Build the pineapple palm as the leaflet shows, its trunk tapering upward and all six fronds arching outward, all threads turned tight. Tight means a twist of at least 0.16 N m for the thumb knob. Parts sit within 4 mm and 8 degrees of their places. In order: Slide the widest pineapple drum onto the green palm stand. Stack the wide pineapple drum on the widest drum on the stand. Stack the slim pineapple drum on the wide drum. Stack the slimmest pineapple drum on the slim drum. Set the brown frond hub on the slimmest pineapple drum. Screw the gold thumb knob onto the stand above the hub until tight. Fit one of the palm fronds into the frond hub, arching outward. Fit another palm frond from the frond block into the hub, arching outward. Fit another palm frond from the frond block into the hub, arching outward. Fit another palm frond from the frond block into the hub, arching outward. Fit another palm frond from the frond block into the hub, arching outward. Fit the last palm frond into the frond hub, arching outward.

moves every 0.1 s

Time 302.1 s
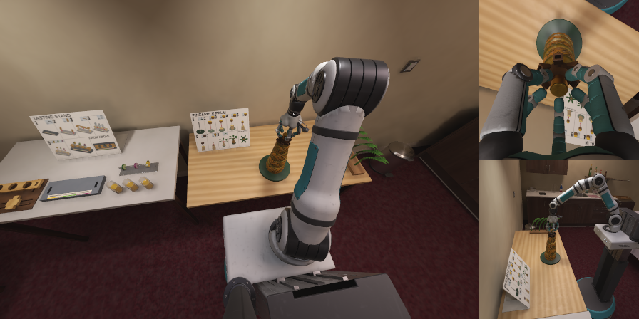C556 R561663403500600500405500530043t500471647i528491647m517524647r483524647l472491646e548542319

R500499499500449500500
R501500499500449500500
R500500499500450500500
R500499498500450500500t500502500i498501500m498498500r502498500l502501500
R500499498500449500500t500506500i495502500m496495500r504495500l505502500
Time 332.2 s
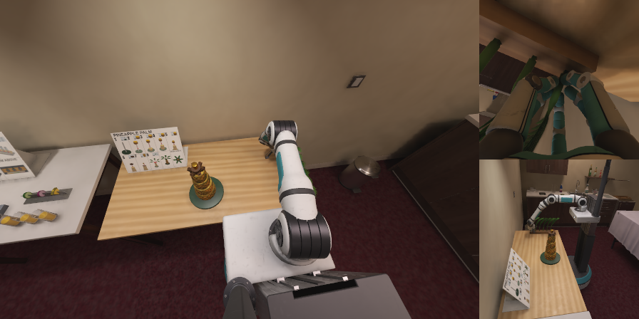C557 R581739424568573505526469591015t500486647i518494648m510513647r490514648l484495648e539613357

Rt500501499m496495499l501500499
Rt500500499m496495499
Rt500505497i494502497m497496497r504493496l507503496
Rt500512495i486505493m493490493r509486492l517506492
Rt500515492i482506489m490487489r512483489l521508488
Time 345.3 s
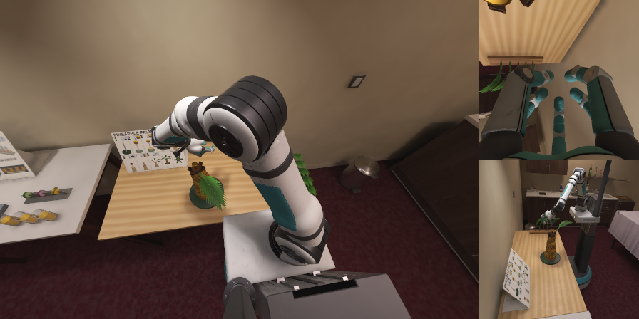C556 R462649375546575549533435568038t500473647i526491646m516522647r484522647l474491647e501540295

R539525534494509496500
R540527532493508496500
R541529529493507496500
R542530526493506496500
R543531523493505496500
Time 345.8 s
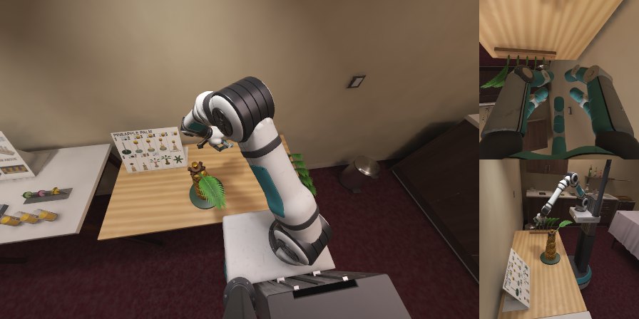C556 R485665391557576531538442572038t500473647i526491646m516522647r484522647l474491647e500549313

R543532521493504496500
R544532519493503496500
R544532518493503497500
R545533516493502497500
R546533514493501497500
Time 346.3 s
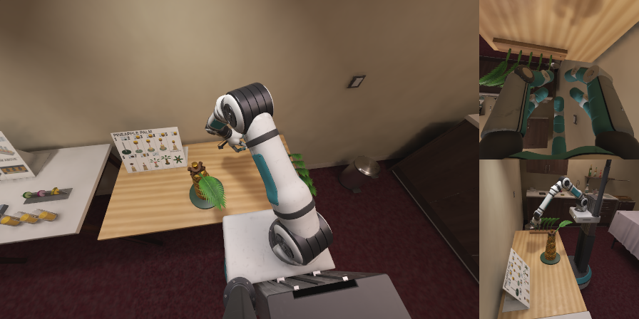C557 R509684401564575516539450578038t500473647i526491646m516522647r484522647l474491647e503561329

R547533512493500498500
R547532510493499498500
R548532508493498498500
R548531507493497498500
R549531507493496498500
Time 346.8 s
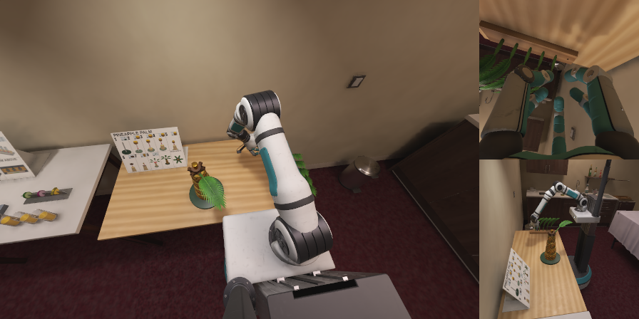C557 R535702407567574507535461585038t500473647i526491646m516522647r484522647l474491647e513574342

R549530506493495499500
R548529504493495499500
R545527503494495499500
R539525502496495500500
R533523501
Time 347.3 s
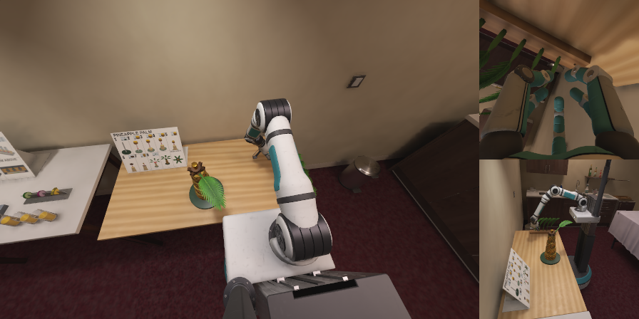C557 R558718409567574504527470592038t500473647i526491646m516522647r484522647l474491647e525586351

R526519500500499500500
R519515500
R511509500
R505503499
hold
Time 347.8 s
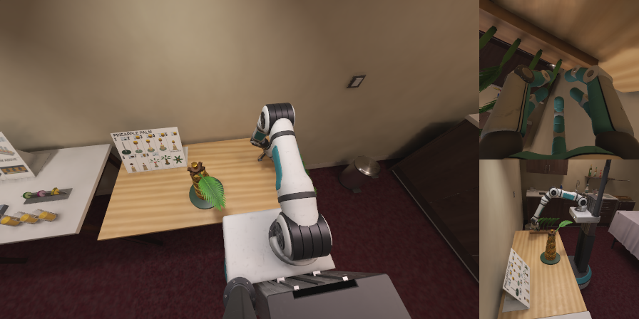C557 R565724409568574505526470592038t500473647i526491646m516522647r484522647l474491647e530591353

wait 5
R500499499
hold
hold
hold
R509506499
R518512500
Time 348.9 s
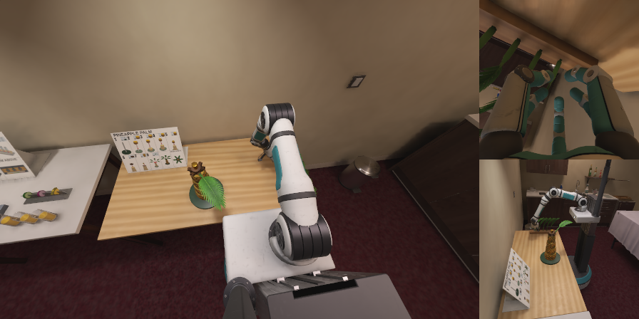C557 R567725410568573505526470592038t500473647i526491646m516522647r484522647l474491647e530592354

R522515500
R521515501500500500500
R519514500
R517512499
R515511500500500500500
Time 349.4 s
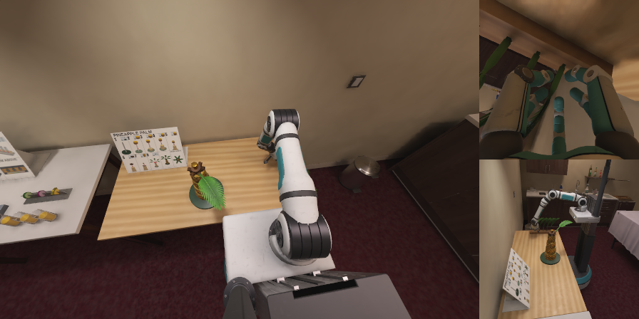C557 R577733410568573504526470592038t500473647i526491646m516522647r484522647l474491647e537599355

R514511500
R513511500
R511509499
R507505499
hold
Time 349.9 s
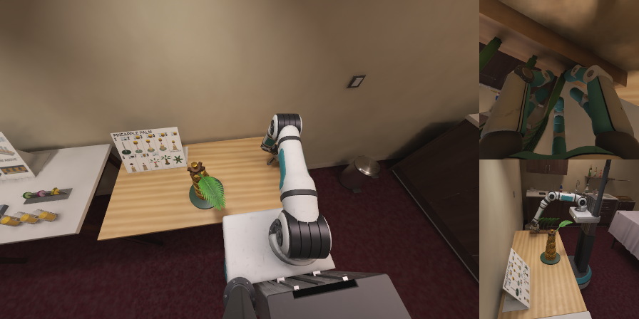C557 R583739410568573504526471592038t500473647i526491646m516522647r484522647l474491647e540604356

hold
Rt500502500i499500500m499499500r502498500l502501500
Rt500506500i496502500m497496500r503495500l505502500
Rr503495500l505502500
Rt500506500i496502500m497496500r504495500l506502500
Rt500506500i495501500m497496500r504495500l506502500
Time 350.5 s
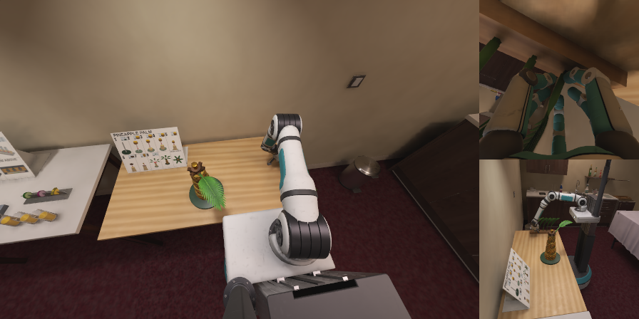C557 R583739410568573504526471592027t500479647i523493646m513518647r487518647l479493647e540604356

Rt500506500m497496500r504495500l506502500
Rt500506500i495501500m497496500r504495499l506502499
Rt500506500i495502500m497495500r504495499l506502499
Rt500506500i495502500m497495500r504495500l506502500
Rt500501500i499500500m497495500r500499500l501500500
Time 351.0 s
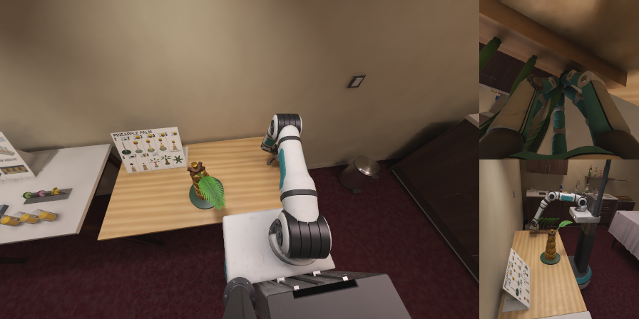C557 R583739410568573504526471592013t500487648i518494648m509512647r491513648l486496647e540604356

Rt500500499i500500499m496495500
Rt500506497i494502497m497496497r504493496l507502496
Rt500513493i485505492m492490492r510486491l516505491
Rt500519490i477507487m488483486r515480485l524508485
Rt500520488i475507484m486480483r515478483l525508483
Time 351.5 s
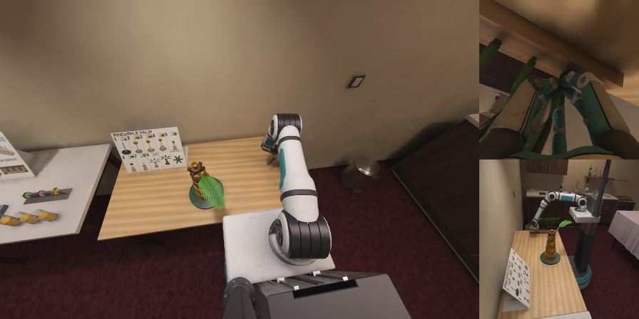C557 R583739410568574504526471592008t500489647i516495646m507510647r493511647l488496646e540604356

Rl523508484
Rm486480483l523507484
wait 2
R500498499500500499500
R498498499
R497496499
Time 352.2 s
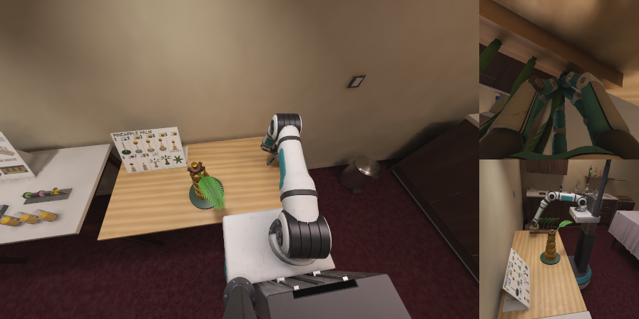C557 R582739410568574504526471592008t500489647i515496646m507510647r493511647l489497646e540604356

R497492499
R499485499i478506485m485480482
R500480499
R500476499
R500474499500501500500i479506486
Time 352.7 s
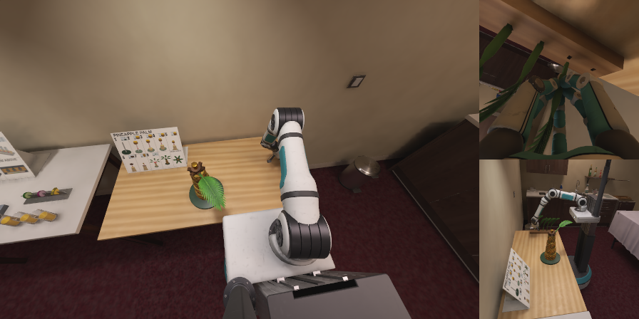C557 R582729410568573504526470592008t500489647i514495646m507510647r493511647l489497646e539597355

R499472499501502499500
R496469499502503498500
R492460499505505497500
R488452499507507496500i480507488m485479482r514477483
R484448497508508497500
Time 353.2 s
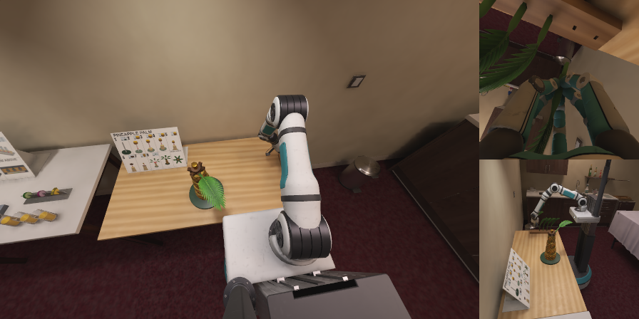C557 R577707410572570504533461586008t500489647i514495646m507510647r493511647l488497646e536582350

R482448495509508497500
R481448493510508498500
R480449491510509499500
R479449489511509500500
R478451487511508500500
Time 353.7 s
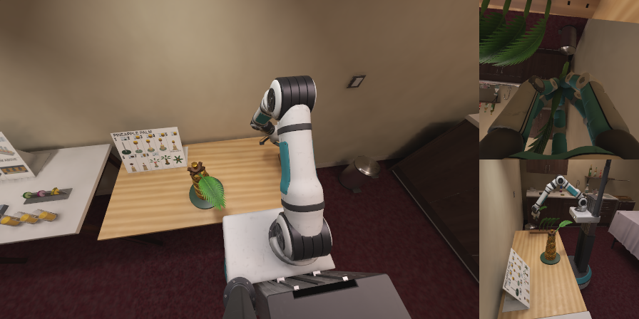C557 R566679406574567507544444571008t500489647i514495646m507510647r493511647l488497646e530561338

R478451484511508501500
R477452482512508502500m485479481r513476482
R478453479513508503500
R479454476513507503500
R480455473513507503500
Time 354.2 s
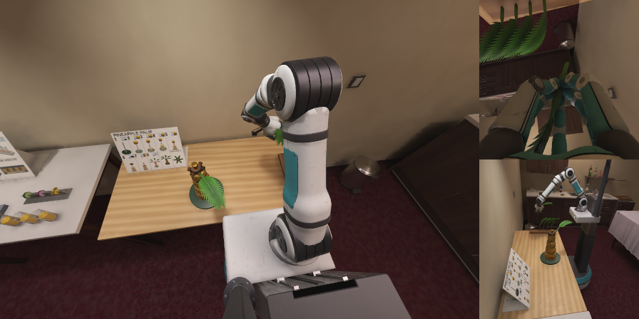C556 R553653395572568514555432549008t500489647i514495646m507510647r493511647l488497646e527542317

R482457471513507503500
R486461471513507503500
R490466473511506502500
R494475479508504501500
R497484487505503501500
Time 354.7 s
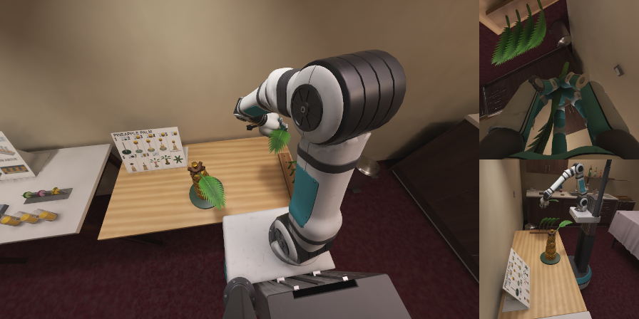C556 R546636382571568521562427528008t500489647i514495646m507510647r493511647l488497646e530530295

R500492494i481507489
hold
hold
hold
hold
R502499498
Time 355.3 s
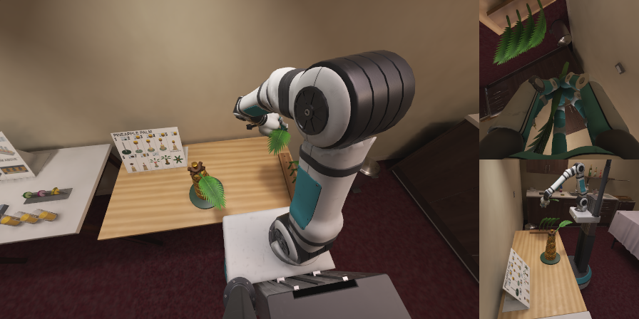C556 R546635381571568521562427527008t500489647i514495646m507510647r493511648l488497647e531530293

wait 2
R502500499
hold
Rt499518488i482508488m484479480r513475481
B500502500
B499506500
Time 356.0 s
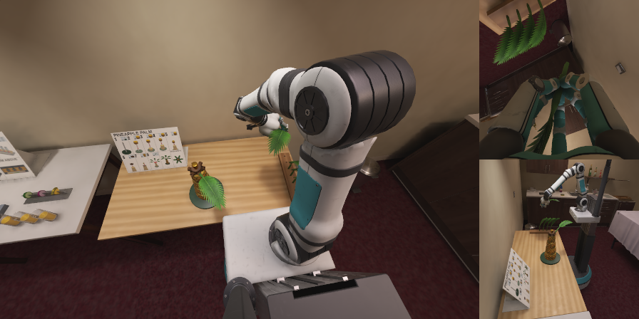C556 R546635381571568521562427527008t500489647i514496646m507510646r493511648l488497647e530530293

B498513500
R499499498501500500500 B497520500
B497527500
Ri483507489m485478480l523507484 B496533500
B495539500
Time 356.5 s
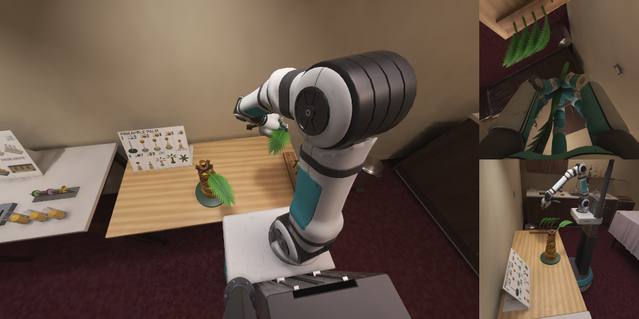C556 R546635381571568521562427526008t500489647i514496646m507510646r493511647l488497647e530529292

B495544499
B494548499
R500499499 B493551500
B493554500
B493557500
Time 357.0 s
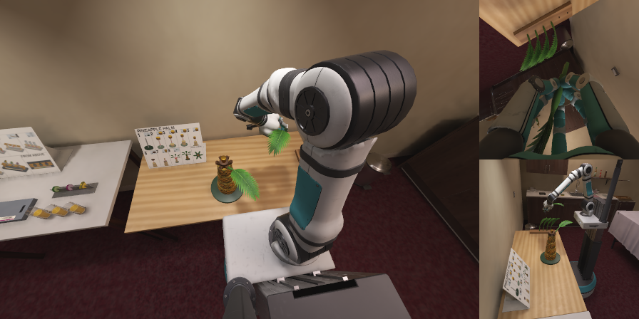C556 R546635381571567521562426526008t500489647i514496646m507510646r493511647l488497647e530529293

B493558500
B493558500
B493558499
R502499499 B493556499
Rt499518489i484508490r513475481l523507485 B493554500
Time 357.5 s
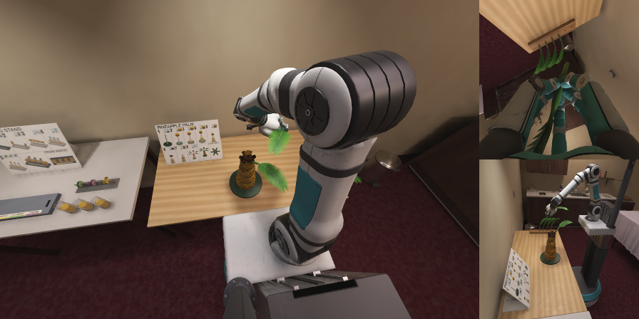C556 R546635381571567521562426526008t500489647i514496646m507510646r493511647l488497647e531529293

B493551500
Rt499518489 B494547500
Rt499518488m484478479l523507484 B495543500
Rt499518488 B495538500
Rt499518488 B496532500
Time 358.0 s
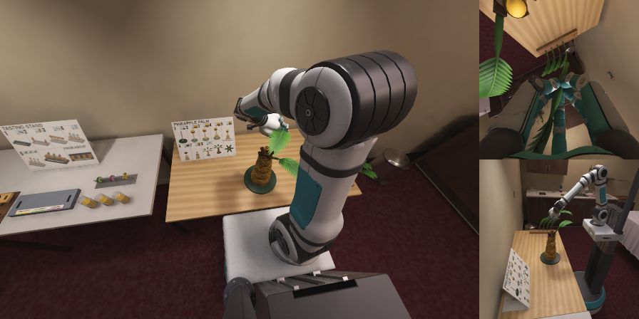C556 R547635381571567521562426526008t500489647i514496646m507510646r493511647l488497647e532529293

Rt499518488 B497526500
Rt499518488 B498519500
Rt499518488 B498512500
Rt499518488 B499506500
Rt498518488
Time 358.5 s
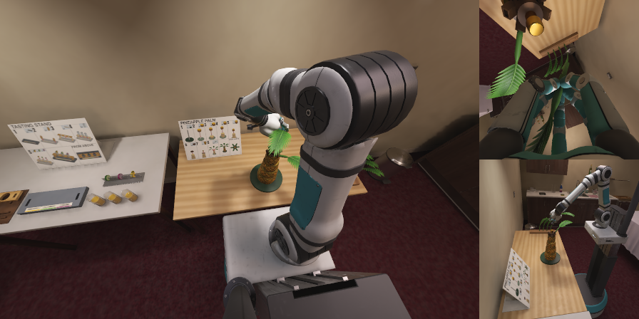C556 R547634381571567521562426526008t500489647i514496646m507510646r493511647l488497647e532529293

Rt498518488
Rt498518489i484508491
Rt498518489
Rt498518489r513475480
Rt498518488i485508491
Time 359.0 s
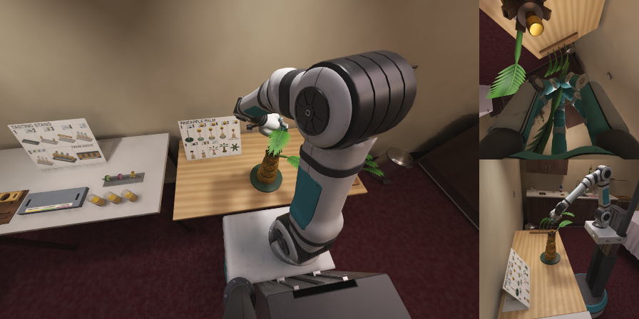C556 R546635381571567521562426526008t500489647i514496646m507510646r493511648l488497647e531529293

Rt498518488
Rt498518488
Rt498518488
Rt498518489
R500501491497500500500t498518489m484477479
R498503481494501500500t498518489
R489508472494500500500t498518488
R479513466494497500500t498518488
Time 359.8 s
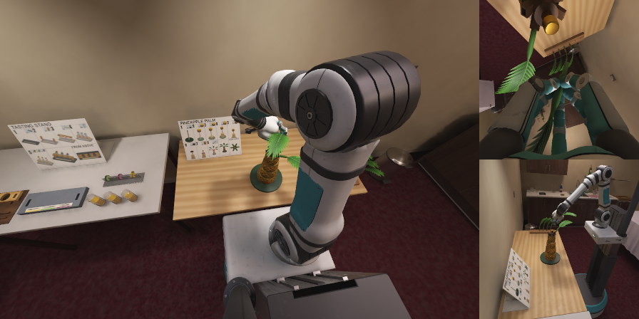C556 R544637374571569517562428531008t500489647i514496646m507510646r493511647l488497647e530529291

R474518463495495501500t498518488
R474522462497495501500t498518488
R483527470501495503500t498518488
R494532482504496505500t498518488i486508491
R504528497502497507500t498518488
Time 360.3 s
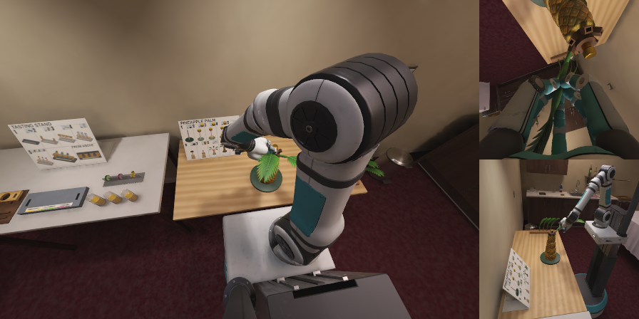C556 R533650358567571522561430538008t500489647i514496646m507510646r493511647l488497647e528529288

R510520508500497508500t498518488
R512513512498497507500t498518489i486508492
R510509510498497506500t498518489l524508483
R506505506499498504500t498518489r513474480
Rt498518488
